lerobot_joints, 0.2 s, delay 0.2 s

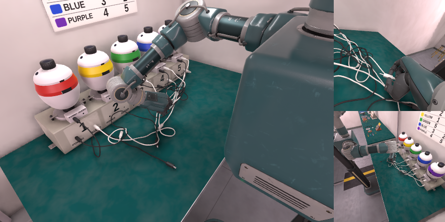R joints 92 16 -123 86 -81 108 35, 466 -149 74, 12 -39 -91, -76 -63 17, 0, tips 18 36 106, 19 55 108, 7 45 62, -10 43 56, -22 42 51. Torso joints 702. Base. Camera 63 287 538, 51 -59 -62, -77 -64 -3
{"j1.pos": 91.6, "j2.pos": 15.6, "j3.pos": -123.2, "j4.pos": 86.1, "j5.pos": -80.6, "j6.pos": 108.4, "j7.pos": 34.6, "grip.pos": 0, "thumb_x.pos": 17.5, "thumb_y.pos": 35.9, "thumb_z.pos": 106.0, "index_x.pos": 19.0, "index_y.pos": 55.2, "index_z.pos": 108.2, "middle_x.pos": 6.6, "middle_y.pos": 44.7, "middle_z.pos": 62.4, "ring_x.pos": -9.9, "ring_y.pos": 43.0, "ring_z.pos": 55.7, "little_x.pos": -22.1, "little_y.pos": 41.8, "little_z.pos": 50.7, "t1.pos": 702.2, "forward.pos": 0.0, "left.pos": 0.0, "turn_left.pos": 0.0}

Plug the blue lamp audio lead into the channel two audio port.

{"j1.pos": 91.3, "j2.pos": 5.1, "j3.pos": -127.9, "j4.pos": 82.3, "j5.pos": -97.4, "j6.pos": 104.1, "j7.pos": 14.6, "grip.pos": 0, "thumb_x.pos": 20.6, "thumb_y.pos": 59.3, "thumb_z.pos": 90.7, "index_x.pos": 23.8, "index_y.pos": 32.2, "index_z.pos": 89.2, "middle_x.pos": 6.6, "middle_y.pos": 44.8, "middle_z.pos": 62.3, "ring_x.pos": -9.9, "ring_y.pos": 43.0, "ring_z.pos": 55.3, "little_x.pos": -21.7, "little_y.pos": 41.8, "little_z.pos": 50.8, "t1.pos": 702.1, "forward.pos": 0.0, "left.pos": 0.1, "turn_left.pos": 0.0}
